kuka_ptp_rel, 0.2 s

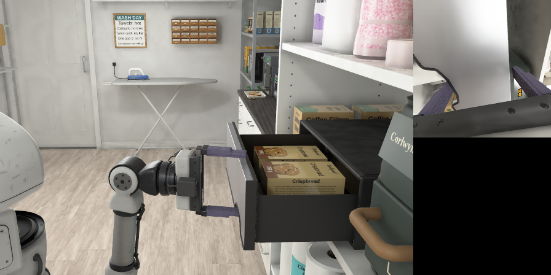R joints -26 36 11 141 106 83 91, 646 -108 82, 55 -84 -1, 0 0 100, 110. Torso joints 640. Camera 82 -555 386, 70 66 -28, 69 -73 0

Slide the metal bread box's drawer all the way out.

PTP_REL {A1 -0.77, A2 0.02, A3 -0.64, A4 0.21, A5 -1.26, A6 0.44, A7 -0.02}
